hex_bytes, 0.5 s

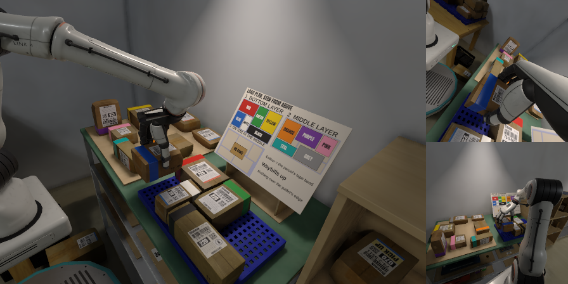R -157 442 645, -1 100 0, -64 0 77, 101, tips 21 5 177, 30 126 178, 6 127 178, -18 127 172, -39 128 155. Base. Camera 625, 4 51 86, 100 -8 0

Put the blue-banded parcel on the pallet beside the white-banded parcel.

7F37DAAC18028537E35D9800800800800800800800800800800800800800800800800800800
